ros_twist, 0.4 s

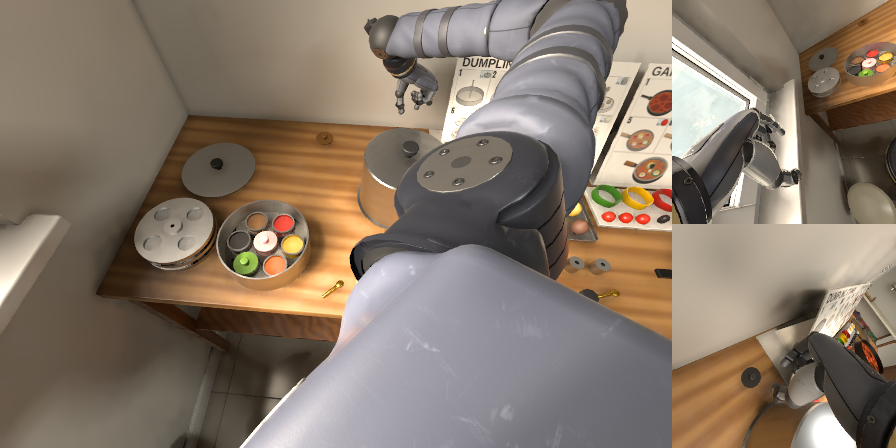R 306 -716 1026, 0 1 -100, -55 -84 -1, 17, tips 15 24 124, 15 69 125, 6 44 74, -10 41 66, -21 39 60. L 420 261 1256, 0 0 -100, -77 63 0, 40, tips 15 -9 124, 15 -84 126, 6 -44 74, -10 -40 66, -21 -39 59. Base. Head -56 58. Camera 88 -57 1529, 30 -44 -85, -83 -56 0

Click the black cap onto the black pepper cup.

right_twist: {linear: {x: -0.011, y: -0.047, z: -0.194}, angular: {x: -0.01, y: 0.00, z: -0.46}}
right_gripper: {position: 0.017}
right_thumb: {thumb_x: 0.000, thumb_y: 0.000, thumb_z: 0.000}
right_index: {index_x: 0.000, index_y: 0.000, index_z: 0.000}
right_middle: {middle_x: 0.000, middle_y: 0.000, middle_z: 0.000}
right_ring: {ring_x: 0.000, ring_y: 0.000, ring_z: 0.000}
right_little: {little_x: 0.000, little_y: 0.000, little_z: 0.000}
left_twist: {linear: {x: 0.000, y: 0.000, z: 0.000}, angular: {x: 0.00, y: 0.00, z: 0.00}}
left_gripper: {position: 0.040}
left_thumb: {thumb_x: 0.000, thumb_y: 0.000, thumb_z: 0.000}
left_index: {index_x: 0.000, index_y: 0.000, index_z: 0.000}
left_middle: {middle_x: 0.000, middle_y: 0.000, middle_z: 0.000}
left_ring: {ring_x: 0.000, ring_y: 0.000, ring_z: 0.000}
left_little: {little_x: 0.000, little_y: 0.000, little_z: 0.000}
cmd_vel: {linear: {x: 0.000, y: 0.000}, angular: {z: 0.000}}
head: {pan: 0.00, tilt: 0.00}
